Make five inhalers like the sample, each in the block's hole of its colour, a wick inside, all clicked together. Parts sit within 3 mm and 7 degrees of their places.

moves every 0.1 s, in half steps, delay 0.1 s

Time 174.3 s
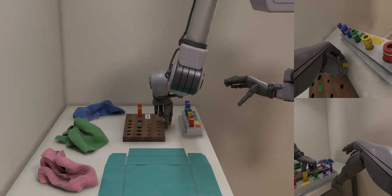C515 R589601655411544493464438570096t515488623i526605624m505606625r484606622l460602603e650556574 L519628634500600500482500402005t515468624i522439626m505457574r489460566l473463559e528559534

hold
Lt501493498i500506498m500500497r500500497l500500497
L500488500m500500497r500500497
L501472499m500500497r500500497l500500498
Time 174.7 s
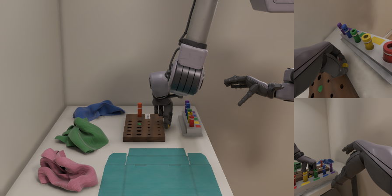C515 R589601655411544493464438570096t515488623i526605624m505606625r484606622l460602603e650556574 L519628634500600500482500402003t515467624i522440625m505457571r489460563l473463556e528559535

L515458496m500500497r500500497l500499498
L532450492
L551446488m500500497r500499498l500499498
L559442485
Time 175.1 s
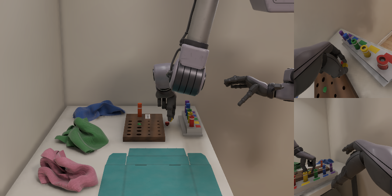C515 R589601655411544493464438570096t515488623i526605624m505606625r484606622l460602603e650556574 L523619633500600500482500402003t515467624i522440625m505457567r489460559l473462554e529559531

L566442484
L566446484i499507498m500499499r500499499l500499499
L559460485
L544478490
